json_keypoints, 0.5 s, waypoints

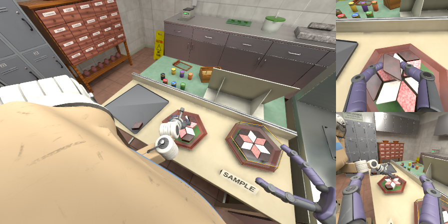R 326 -110 299, 17 98 -7, 98 -17 -2, 126, tips 0 -74 146, 0 74 147. L 403 255 75, 73 24 -64, 30 -95 -1, 36, tips 0 26 146, 0 -27 146. Base. Head 44 52. Camera 68 50 631, 44 43 -79, 69 -72 0
{"right": {"points": [305.1, -228.1, 307.5, 254.0, -97.5, 300.8, 397.8, -123.0, 297.5], "thumb": [0.0, -74.4, 146.1], "index": [0.0, 73.6, 146.7]}, "left": {"points": [314.9, 226.0, 151.2, 411.2, 228.2, 74.4, 394.3, 281.2, 74.9], "thumb": [0.0, 25.8, 145.9], "index": [0.0, -26.5, 146.3]}, "base": [0.0, 0.0, 0.000], "head": [0.765, 0.909]}

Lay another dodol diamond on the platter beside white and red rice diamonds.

{"right": {"points": [305.1, -228.2, 307.6, 253.9, -97.5, 300.8, 397.7, -123.1, 297.7]}, "left": {"points": [334.1, 145.4, 149.7, 425.9, 124.0, 72.7, 426.6, 164.9, 73.0], "thumb": [0.0, 20.6, 144.5], "index": [0.0, -20.0, 144.9]}, "base": [0.1, -0.1, 0.000]}
